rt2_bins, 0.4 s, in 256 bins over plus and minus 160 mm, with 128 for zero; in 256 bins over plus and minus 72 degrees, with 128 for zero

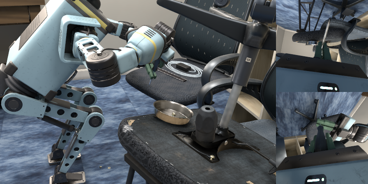R 436 -306 746, 16 58 -79, -53 73 43, 26. L 423 -278 674, 4 -86 -50, 100 5 0, 4. Camera -22 -1484 1227, 27 86 -44, 96 -29 1

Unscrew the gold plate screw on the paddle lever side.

0 128 128 128 128 128 128 156 128 128 128 128 128 128 254
